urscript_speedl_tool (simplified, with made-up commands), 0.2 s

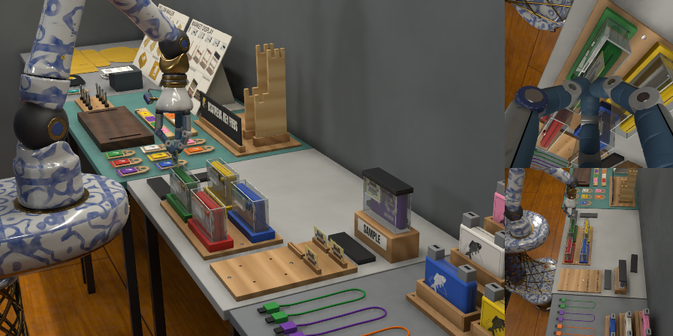R -212 615 1790, -5 98 -17, 92 11 37, 0, tips 0 -7 147, 6 5 146, -6 5 146. Base. Camera 780, -1 35 94, 100 4 0

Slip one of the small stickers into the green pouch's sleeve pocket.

speedl(in_tool([0.007, 0.008, 0.032, 0.06, 0.01, -0.03]), a=5)
rq_move(255)
set_thumb([0.000, 0.000, 0.000])
set_index([0.000, 0.000, 0.000])
set_middle([0.000, 0.000, 0.000])
set_base([0.000, 0.000, 0.00])
